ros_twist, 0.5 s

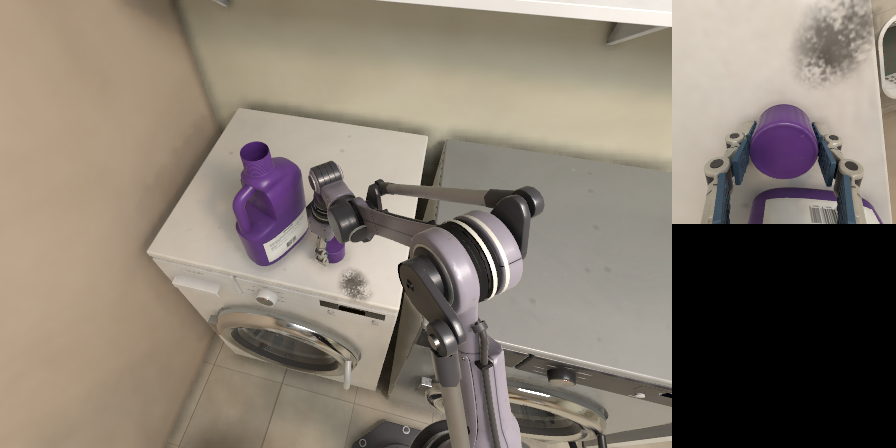R 474 -49 18, 0 -1 -100, -42 91 -1, 56. Camera 85 149 729, 51 -28 -82, -51 -86 -3

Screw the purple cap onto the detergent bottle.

twist: {linear: {x: 0.000, y: 0.000, z: 0.145}, angular: {x: 0.01, y: 0.01, z: 0.46}}
gripper: {position: 0.046}
